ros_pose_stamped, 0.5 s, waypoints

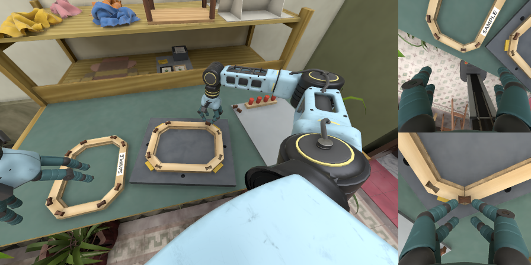R 454 -387 937, 0 1 -100, 90 44 1, 23, tips 19 -19 131, 19 20 131, -19 19 131, -19 -19 131. L 384 146 1105, 0 0 -100, 0 -100 0, 112, tips 19 66 131, 19 -66 131, -19 -66 131, -19 66 131. Base. Head -39 52. Camera 112 -48 1427, 48 -39 -79, -62 -78 0
right_pose: {position: {x: 0.4544, y: -0.3874, z: 0.9371}, orientation: {x: -0.529, y: -0.849, z: -0.004, w: 0.000}}
right_gripper: {position: 0.0225}
right_thumb: {thumb_x: 0.0188, thumb_y: -0.0188, thumb_z: 0.1310}
right_index: {index_x: 0.0186, index_y: 0.0199, index_z: 0.1309}
right_middle: {middle_x: -0.0186, middle_y: 0.0190, middle_z: 0.1312}
right_ring: {ring_x: -0.0186, ring_y: -0.0189, ring_z: 0.1307}
left_pose: {position: {x: 0.3842, y: 0.1456, z: 1.1051}, orientation: {x: -1.000, y: 0.000, z: 0.001, w: 0.000}}
left_gripper: {position: 0.1117}
left_thumb: {thumb_x: 0.0186, thumb_y: 0.0661, thumb_z: 0.1310}
left_index: {index_x: 0.0186, index_y: -0.0661, index_z: 0.1311}
left_middle: {middle_x: -0.0186, middle_y: -0.0661, middle_z: 0.1311}
left_ring: {ring_x: -0.0186, ring_y: 0.0661, ring_z: 0.1310}
base: {forward: 0.0000, left: 0.0000, turn_left: 0.000}
head: {pan: -0.673, tilt: 0.902}

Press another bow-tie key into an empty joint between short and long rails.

right_pose: {position: {x: 0.4552, y: -0.3889, z: 0.9373}, orientation: {x: -0.526, y: -0.851, z: 0.001, w: -0.003}}
right_gripper: {position: 0.0069}
right_thumb: {thumb_x: 0.0189, thumb_y: -0.0099, thumb_z: 0.1310}
right_index: {index_x: 0.0186, index_y: 0.0125, index_z: 0.1308}
right_middle: {middle_x: -0.0186, middle_y: 0.0102, middle_z: 0.1312}
right_ring: {ring_x: -0.0186, ring_y: -0.0108, ring_z: 0.1309}
left_pose: {position: {x: 0.3844, y: 0.1455, z: 1.1050}, orientation: {x: -1.000, y: 0.000, z: 0.001, w: 0.001}}
